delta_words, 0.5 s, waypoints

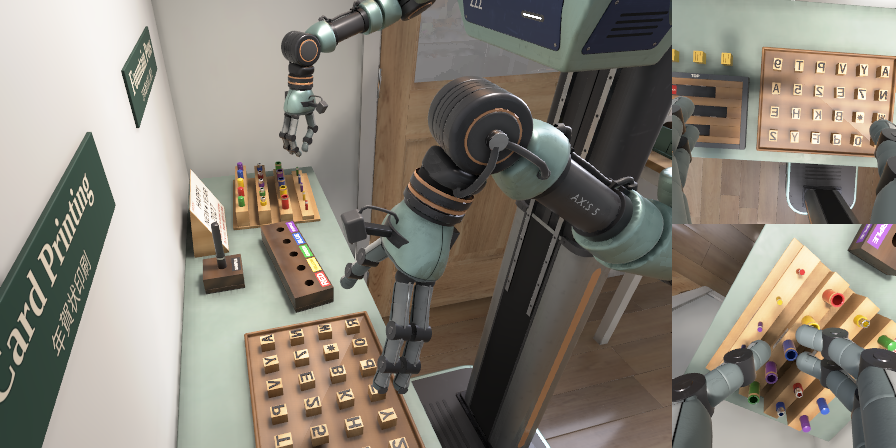R -90 459 1017, -5 99 -9, -62 -10 -78, 18, tips 0 -19 145, 12 17 147, -12 17 147. L 37 356 334, -36 93 -10, -26 0 96, 126, tips 0 75 145, 12 -74 147, -12 -74 147. Base. Camera 625, 0 56 83, 100 0 0

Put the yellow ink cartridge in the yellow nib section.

R right 8 down 36 near 4 cw 64 open 1t500501501i500500500m500500500 L right 0 B500500500
